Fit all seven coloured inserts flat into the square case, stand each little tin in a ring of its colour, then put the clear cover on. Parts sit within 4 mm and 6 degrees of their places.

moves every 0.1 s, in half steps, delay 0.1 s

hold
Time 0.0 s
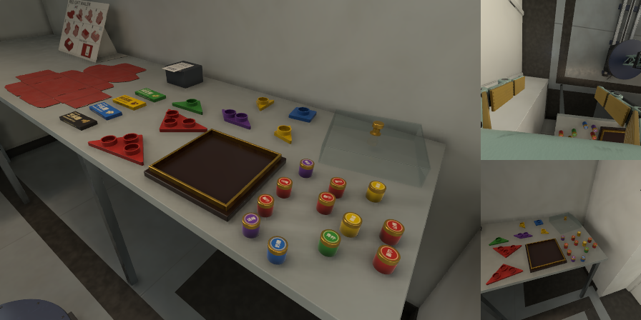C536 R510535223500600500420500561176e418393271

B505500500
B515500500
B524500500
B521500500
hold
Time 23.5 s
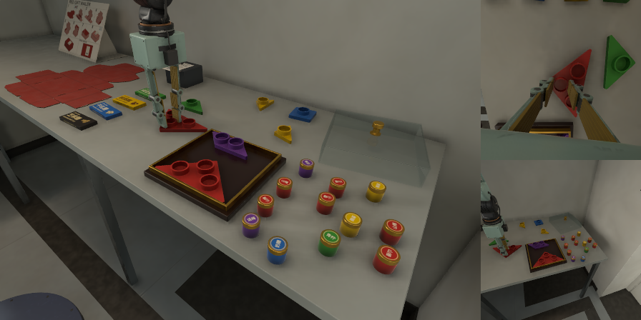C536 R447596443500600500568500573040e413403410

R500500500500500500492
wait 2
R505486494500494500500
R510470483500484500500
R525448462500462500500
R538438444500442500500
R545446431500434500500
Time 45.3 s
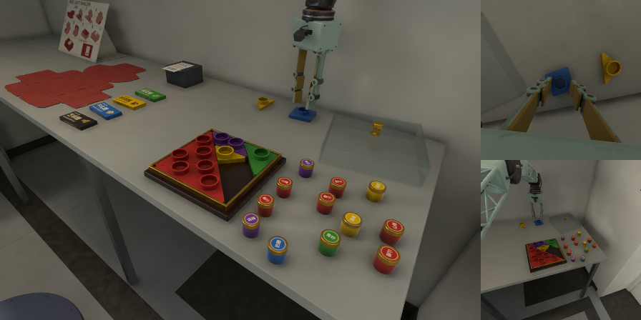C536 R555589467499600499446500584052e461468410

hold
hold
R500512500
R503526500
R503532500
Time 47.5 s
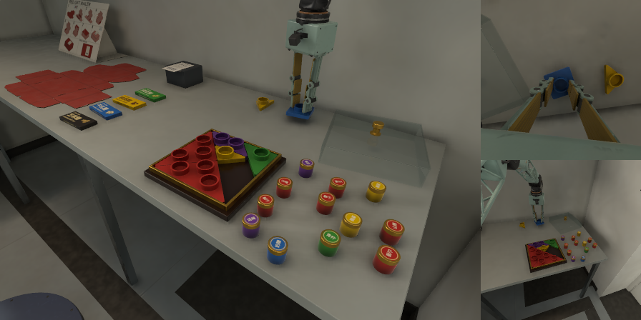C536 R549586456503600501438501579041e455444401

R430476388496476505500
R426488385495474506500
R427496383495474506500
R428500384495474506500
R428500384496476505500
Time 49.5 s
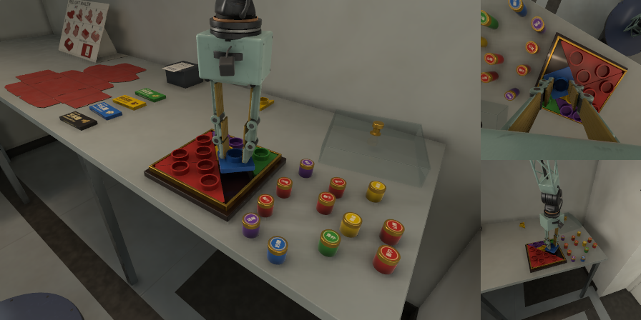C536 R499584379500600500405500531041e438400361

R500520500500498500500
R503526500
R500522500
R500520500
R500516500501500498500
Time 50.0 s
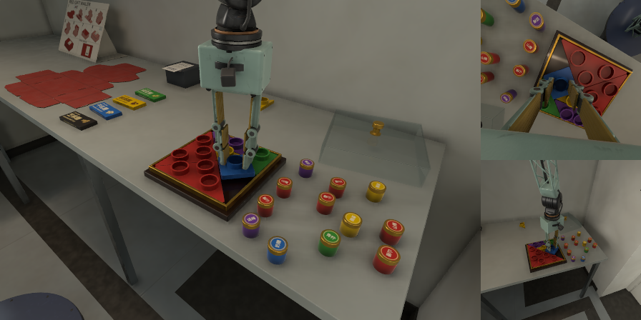C536 R499589379500600500405500530041e441403362

R500512500
R500508500
hold
hold
R500500500500500500510
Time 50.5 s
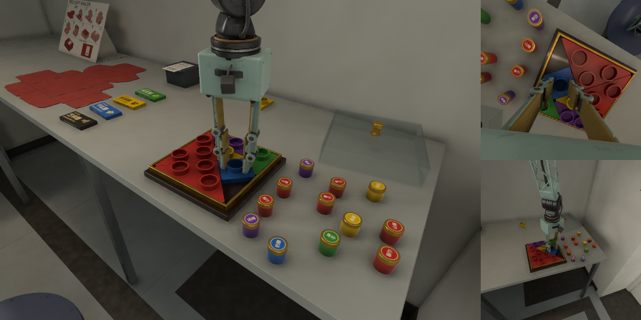C536 R500591379500600500405500530041e443405362

hold
hold
hold
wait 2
R500488500
R500474500
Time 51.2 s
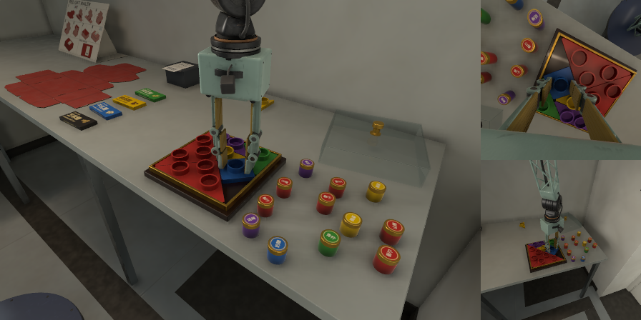C536 R500591379500600500405500530051e442404362

R500468500
R499474502
R503488512500502500500
R506496529500506500500
R514500567499512502500
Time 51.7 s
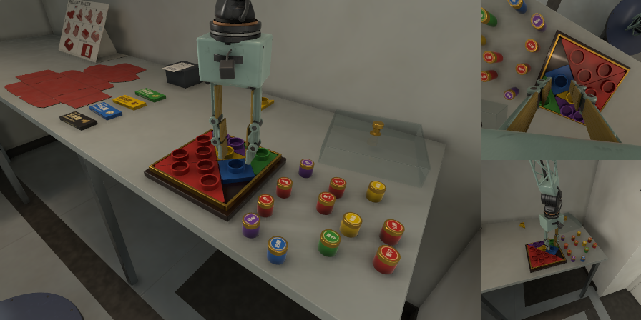C536 R500585381501600500405501531051e439401362

R520500598499518502500
R524500624500522500500
R525502629501524498500
R527500633501524498500
R526502635503524500500
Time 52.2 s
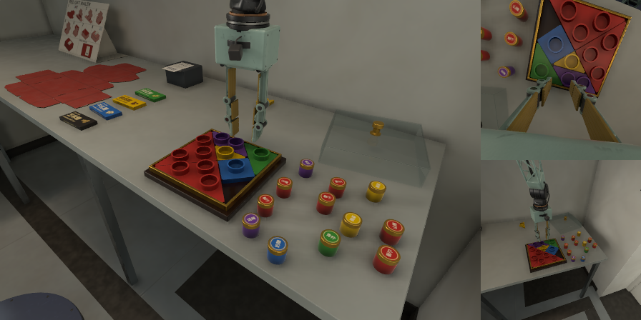C536 R506585409500600499412500548051e439407377

R527502633504524498500
R527500633504522498500
R527500633504522498500
R527502633504524498500
R527502633504524498500
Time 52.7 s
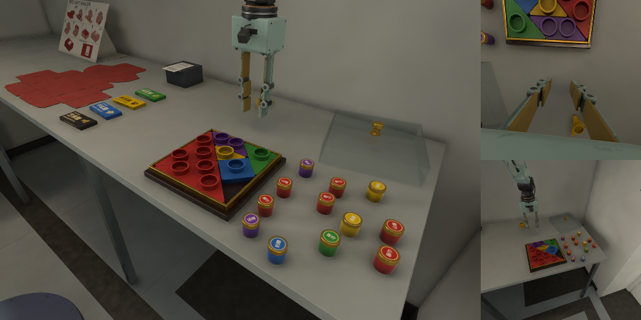C536 R513585444499600498425501566051e440419397

R527502633505524496500
R528502632505524496500
R526506628505522496500
R524516611504518498500
R519526590504516498500
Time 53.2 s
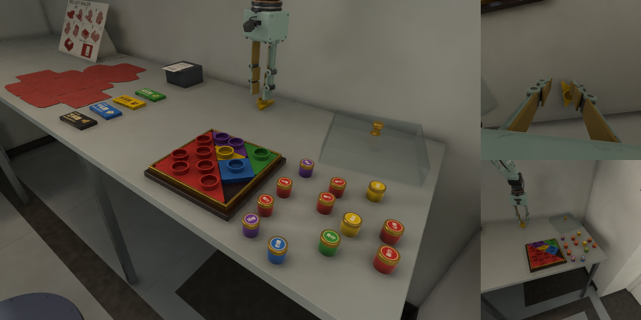C536 R520585478499600498440501580051e441437416

R513524557505510496500
R509518529505504496500
hold
R502504501504500498500
hold
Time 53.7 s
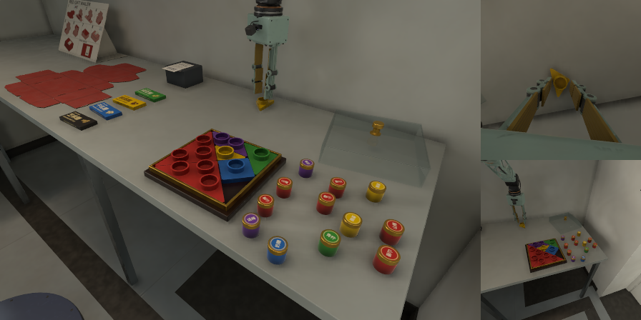C536 R522590489500600499446501584051e442449423

hold
R503514500
R504526501
R504532501
R503524500
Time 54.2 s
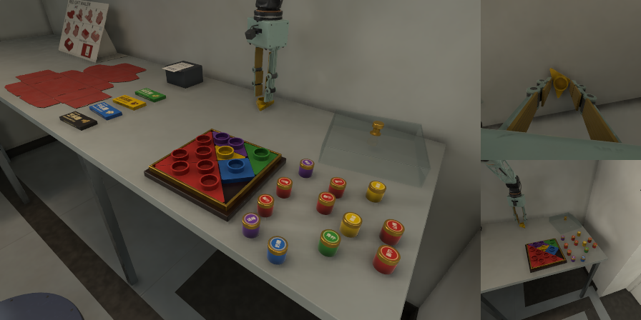C536 R522593489500600500446500584051e443450423

R500510500
hold
hold
hold
R500500500500500500485
hold
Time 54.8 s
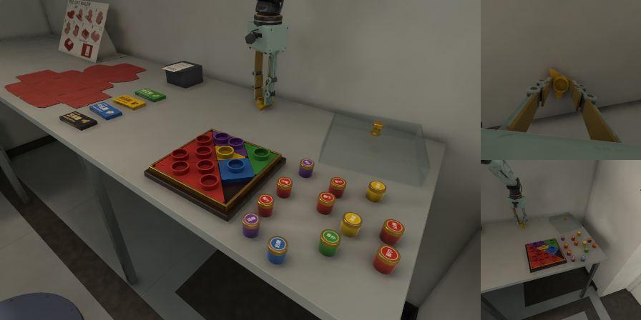C536 R523596489500600500446500584051e444452424

hold
hold
hold
hold
R499488487
R495472469
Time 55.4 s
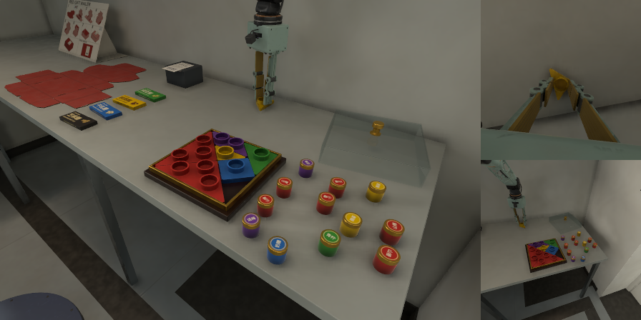C536 R522595489500600500446500584042e444452424

R488446435
R481434400
R477442375
R474462365
R475486364
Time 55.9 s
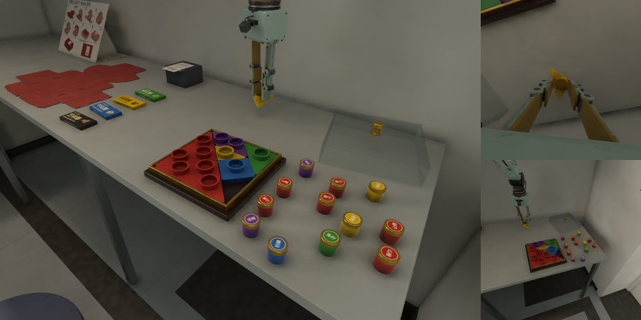C536 R518582462502600502446500584042e439426407

R475494364
R474500365495498504500
R475500364
R475500364
R474500362
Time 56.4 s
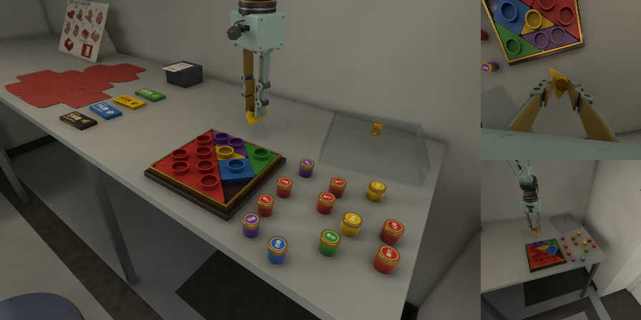C536 R511581431502600502445500583042e438413391

R475500364
R475502364
R475502364
R474500365496498502500
R475500364
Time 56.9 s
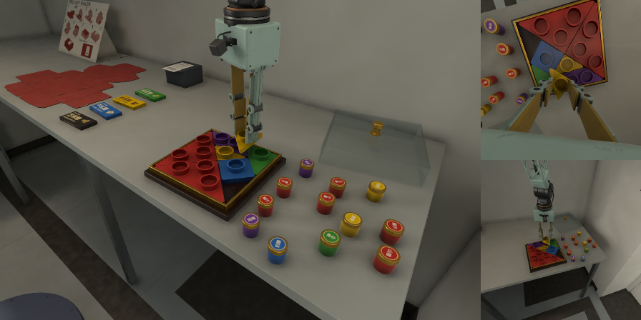C536 R505581395502600502445499583042e438403371

R476502369
R479506386
R482510408495500504500
R491512441
R496510472
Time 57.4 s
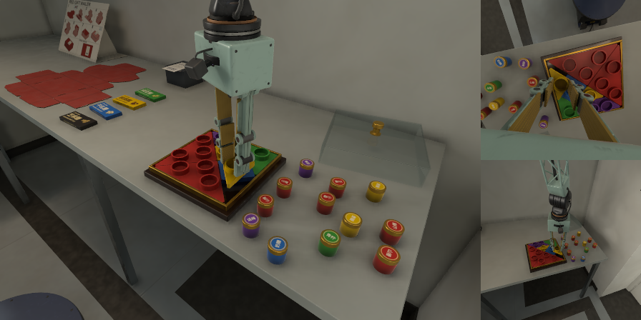C536 R499583366501600502444499583042e438397353

R500506490
R501502498
hold
hold
R501512498
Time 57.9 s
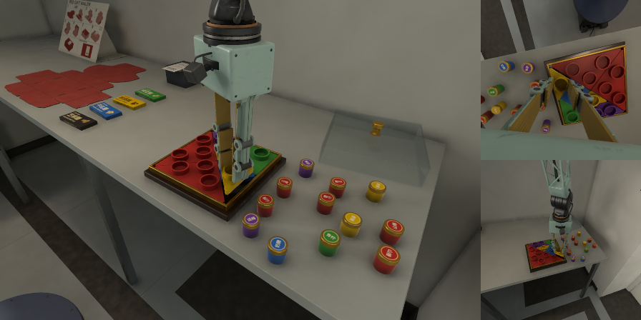C536 R498584364500600500444500583042e439398351

R500522497
R500526500
R500522500
R500518500
R500518500
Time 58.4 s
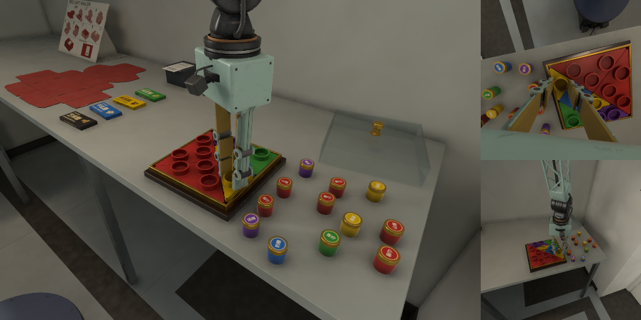C536 R498589364500600500444500583042e442401352

R500512500
R500508500
R500504500
hold
hold
